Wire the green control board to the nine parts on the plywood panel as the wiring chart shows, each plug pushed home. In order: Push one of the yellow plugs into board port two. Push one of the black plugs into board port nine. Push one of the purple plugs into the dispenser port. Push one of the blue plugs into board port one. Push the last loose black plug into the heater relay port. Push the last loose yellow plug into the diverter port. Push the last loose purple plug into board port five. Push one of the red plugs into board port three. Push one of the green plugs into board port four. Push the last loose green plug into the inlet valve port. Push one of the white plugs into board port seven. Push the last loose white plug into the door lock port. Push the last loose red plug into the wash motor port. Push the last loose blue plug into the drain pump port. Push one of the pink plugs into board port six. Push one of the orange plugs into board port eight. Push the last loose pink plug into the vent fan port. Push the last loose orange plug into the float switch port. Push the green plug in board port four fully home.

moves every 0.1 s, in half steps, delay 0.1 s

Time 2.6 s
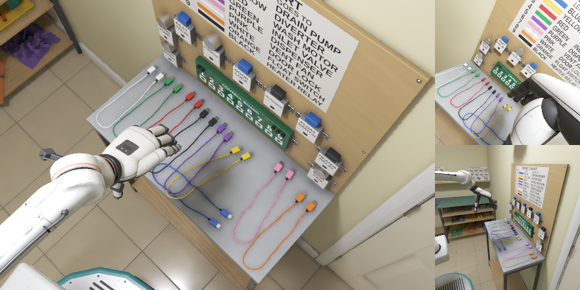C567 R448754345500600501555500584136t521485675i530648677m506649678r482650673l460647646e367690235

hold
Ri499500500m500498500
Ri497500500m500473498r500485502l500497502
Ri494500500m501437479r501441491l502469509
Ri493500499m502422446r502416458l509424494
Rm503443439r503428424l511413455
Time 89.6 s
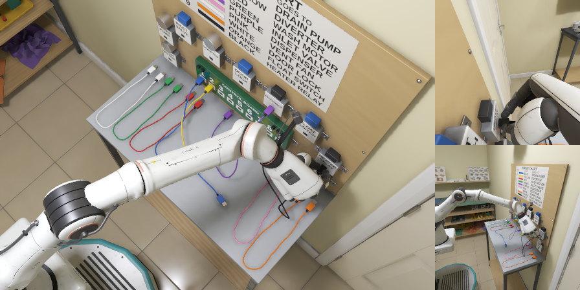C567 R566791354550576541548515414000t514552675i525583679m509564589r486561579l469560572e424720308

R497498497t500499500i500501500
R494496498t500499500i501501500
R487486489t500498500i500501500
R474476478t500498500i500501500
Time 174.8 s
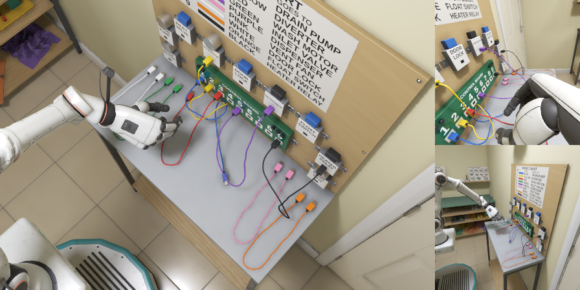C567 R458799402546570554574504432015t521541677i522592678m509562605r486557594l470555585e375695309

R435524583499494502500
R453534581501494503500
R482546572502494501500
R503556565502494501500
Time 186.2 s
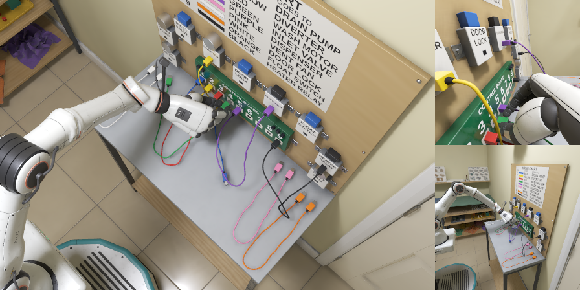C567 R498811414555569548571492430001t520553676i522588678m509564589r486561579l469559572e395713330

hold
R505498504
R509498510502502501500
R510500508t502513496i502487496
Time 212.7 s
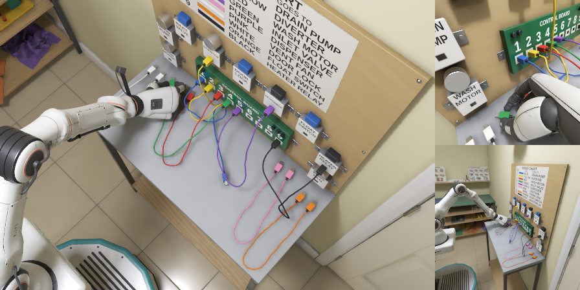C567 R452837448500570572599508493000t522564675i525602678m507561592r486559581l469558574e390717337

Rt500508497i499491498l500501499
Rm501502499r499501499
hold
hold
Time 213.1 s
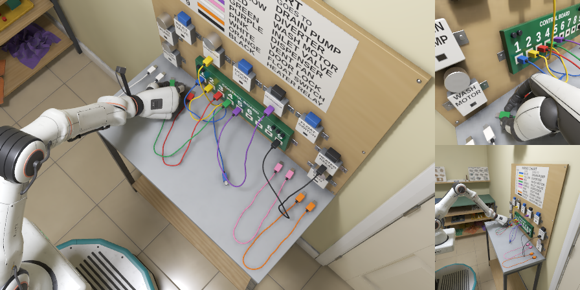C567 R452837448500569572599508493000t521566674i524600677m508563590r486561580l469559572e390717337

R499498497i499492499m501500500
R499494497500500500500t501506498i499493499
Rt501505499
R501496498t501504499i500495499r500501499
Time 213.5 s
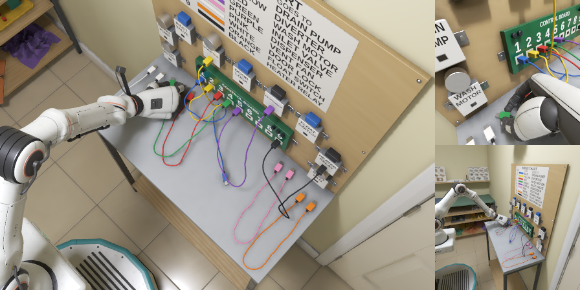C567 R452836448500570572599507493000t521566674i522600677m509564589r485561580l469559572e390717337

R501496498501498498500t500499501i501500500
Rt500498501i500502501m500499502r500499502l501499502
R499496497499498497500i500502500m500499504r500498504l501498503
R501496498499498497500m500499505r500498505l501498504
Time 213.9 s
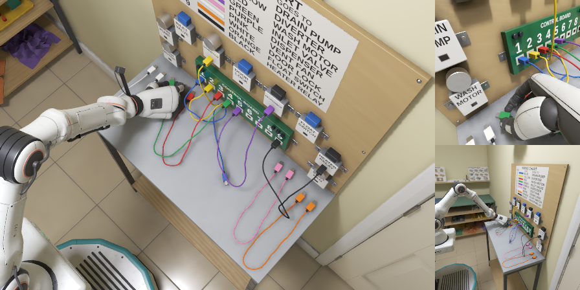C567 R452836448500570572600507494000t521564675i522601678m509564590r486561580l469559572e390717337

R501498498501498496500t501483501m500499505r500499504l501499504
R501498496501498496500t501485500i499487500m500500509r500499507l501498506
R500498496499498497500t501486501m500500509r500499505
Rt500491500m500500503l500499503
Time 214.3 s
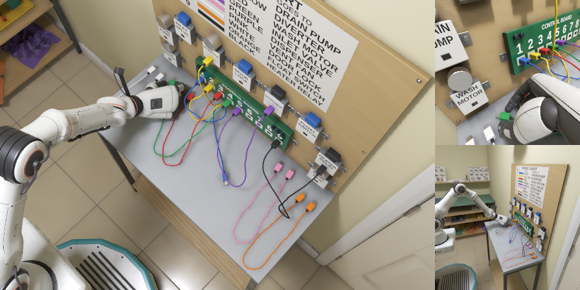C567 R452836448501570572600504495008t522552676i522600678m509562597r486559586l469557578e390717337

Ri500496500m500500503r500500503l500500503
Rm499500503r500500503
Rr500500503
Rm500500502r500499502l501500502
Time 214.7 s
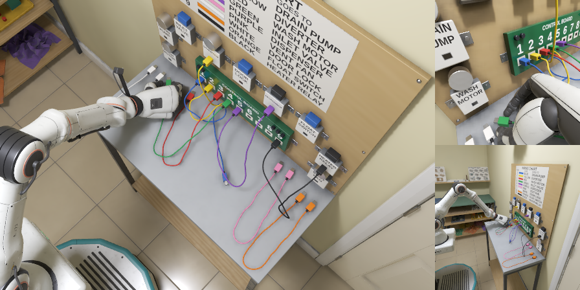C567 R452836448501570571600503496012t522543676i521590678m509562603r486558591l469555583e390717337

R499498497501498498500
Ri501500500m500500501
R501498498501498498500m499500501
hold
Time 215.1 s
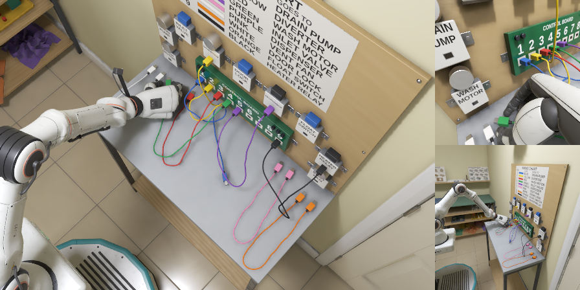C567 R452836448501570571600503496012t522543676i522590678m509562605r486557593l470555585e390717337

hold
hold
R501498496t500503500i500496500
R506500496t500504500
R506500496i500496500
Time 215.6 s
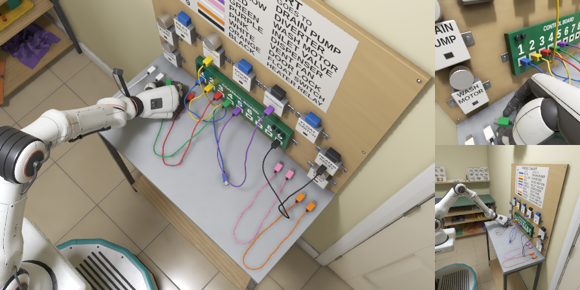C567 R452836448501570571600502497010t522544676i523588678m508562606r486557593l470555585e390717337

R504500495t499504500i500495500
R501498496
Rt500503500i500495500
Ri500497499m501500499
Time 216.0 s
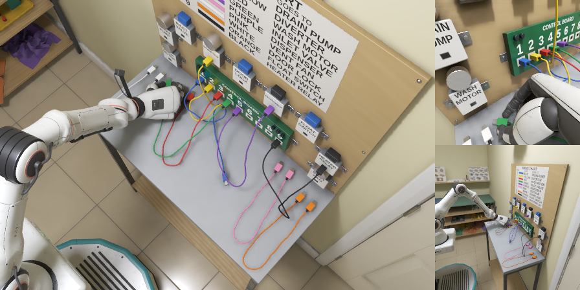C567 R453836448501570571600502497004t521548677i523584679m508562606r486557593l470555585e391717337

Rt501508498i501492497m501500496r500501497l500501497
Rt502514496i502487495m500499495r500500496l501500496
Rt502514495m500500495r500500496l501501496
Rt501511497i501491497r500500498
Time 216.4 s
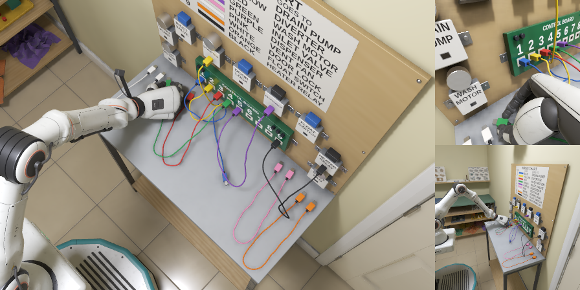C567 R453836448501570571600502497002t521548677i523582678m509562602r486557590l470556582e390717337

Rt500503499i500497499m500500501r500500501l500500501
R499496497t500499500i500501500m500500503r500500502l499500502
R499498497t500498500i500501500
R501500498t500498500i500502500l500500501
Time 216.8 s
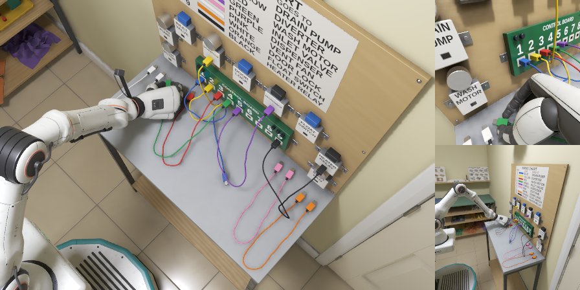C567 R453836448501570571600502497005t521547676i523584678m509562602r486557591l469556582e390717337

R501500498t500497500i500502500
Ri500503500
Rt500497500
hold
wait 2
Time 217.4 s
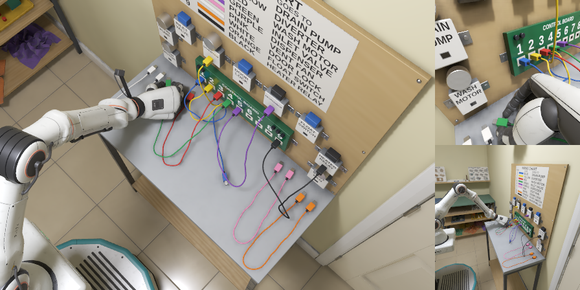C567 R453837448501570571600502497010t522543676i523587678m509562603r486557591l469556583e391717337

R501500498t499502500i499499500m500499502r500500503l501499502
Rt500504500i500496500
Ri500496500m500500502r500500502
Rt499504500i500496500
Rt499504500i500496500
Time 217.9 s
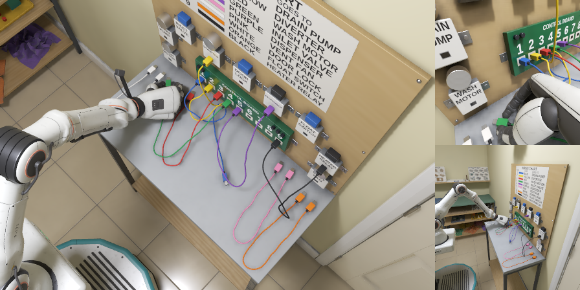C567 R453837448501570571600502497005t522546677i522583678m509562605r486557594l470555585e391717337

Rt499503499i500497499
R501500498t500508497i501492497m500500496r500500497l500501497
Rt500513495i502487495m500499495r500500496l501500496
Rt500514496m500500495r500500496l501501496
Rt500514496i502488496m500500495r500500496l501501496
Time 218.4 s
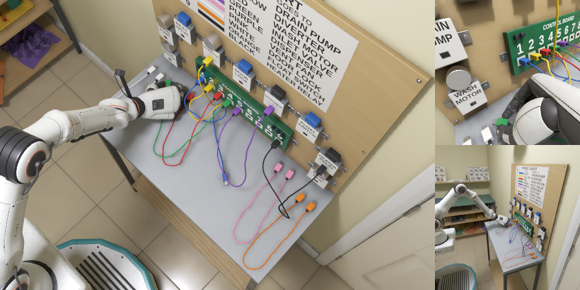C567 R453837448501570571600502497003t522548676i523582677m509562602r486557591l470556582e391718337

R500494496t500514496i502487496m500500496r500500496l501501496
R495478492500502500500t501517495i503485495m500500496r500501496
R490458486500506500500t501511497i502489497m500500496r500501496l500501497
R484446481501514498500t501509498i501491497m500500496r500501496l500501497
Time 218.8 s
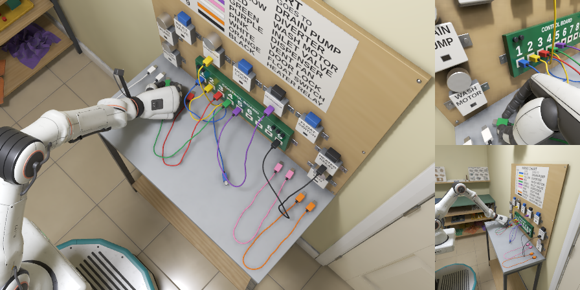C567 R452834447501570571600502496003t522548676i523582678m509562597r486557586l471557577e390716336

R483446477501524498500t501512497i501488496m500500496r499501496l500501497
R481446476498530499500t501514496i502486495m500500496r499501497l500501497
R479446475498534499500t502517495i503485494m500501496r499501497
R483440477498536499500i503484494r500502498l500501498
